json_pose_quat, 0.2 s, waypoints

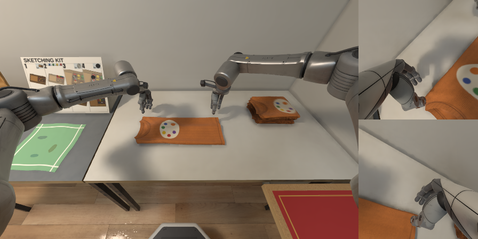R 684 -182 68, -25 4 -97, 94 -24 -25, 39, tips 14 23 134, 25 79 135, 7 78 136, -11 79 131. L 693 180 62, -29 2 -96, -92 27 28, 40, tips 14 -22 134, 25 -79 136, 6 -79 135, -11 -79 131. Base. Head 0 46. Camera 138 0 560, 69 0 -72, 0 -100 0
{"right": {"position": [0.684, -0.182, 0.068], "rotation": [0.094, -0.783, -0.609, 0.084], "gripper": 0.039, "thumb": [0.014, 0.023, 0.134], "index": [0.025, 0.079, 0.135], "middle": [0.007, 0.078, 0.136], "ring": [-0.011, 0.079, 0.131]}, "left": {"position": [0.693, 0.180, 0.062], "rotation": [0.108, 0.596, -0.790, -0.096], "gripper": 0.040, "thumb": [0.014, -0.022, 0.134], "index": [0.025, -0.079, 0.136], "middle": [0.006, -0.079, 0.135], "ring": [-0.011, -0.079, 0.131]}, "base": [0.000, 0.000, 0.000], "head": [0.001, 0.805]}

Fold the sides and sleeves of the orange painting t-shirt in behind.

{"right": {"position": [0.667, -0.173, 0.082], "rotation": [0.088, -0.815, -0.569, 0.072], "gripper": 0.040, "index": [0.025, 0.078, 0.135]}, "left": {"position": [0.691, 0.172, 0.077], "rotation": [0.109, 0.549, -0.825, -0.084], "gripper": 0.041, "middle": [0.006, -0.079, 0.136]}}
